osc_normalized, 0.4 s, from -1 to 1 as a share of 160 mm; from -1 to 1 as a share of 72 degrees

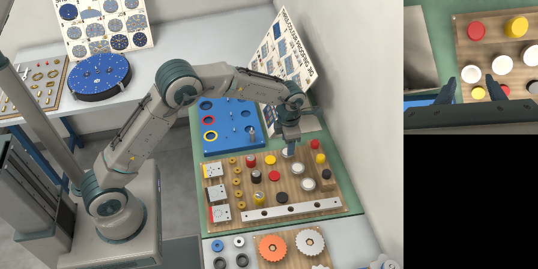R 622 170 60, 1 0 -100, 0 -100 0, 56. Base. Camera 400 -576 1037, -4 66 -75, 99 -10 -14

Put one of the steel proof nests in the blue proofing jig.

[-0.007, -0.010, -0.210, 0.000, -0.001, -0.007, -0.02, 0.000, 0.000, 0.000]
